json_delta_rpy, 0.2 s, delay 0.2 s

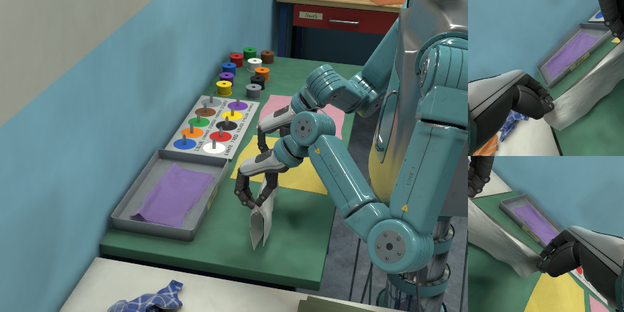R 373 -31 121, 2 -1 -100, 100 -4 2, 0, tips 16 37 123, 20 54 125, 3 48 126. L 381 162 121, 1 0 -100, -100 4 -1, 0, tips 17 -42 122, 21 -57 125, 5 -54 124. Base. Camera 229 1361 917, 15 -86 -49, -98 -18 2

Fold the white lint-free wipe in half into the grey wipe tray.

{"right": {"position": {"x": 8.8, "y": -6.2, "z": 13.0}, "rotation": {"roll": 0.1, "pitch": -2.0, "yaw": 0.1}}, "left": {"position": {"x": 9.3, "y": -6.1, "z": 12.8}, "rotation": {"roll": -0.1, "pitch": -2.0, "yaw": -0.2}}}
